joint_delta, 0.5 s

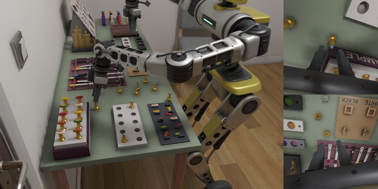R joints 105 79 -93 117 -82 100 -156, 360 -350 182, 1 0 -100, -26 97 0, 27. L joints 80 11 -81 58 67 -80 47, 609 67 67, 25 0 -97, 0 100 0, 30. Torso joints 366. Base. Camera 627 886 636, -21 -79 -57, -97 25 1

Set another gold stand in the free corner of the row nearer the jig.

R500500500500500500500500 L489501498497493512499500 B500500500
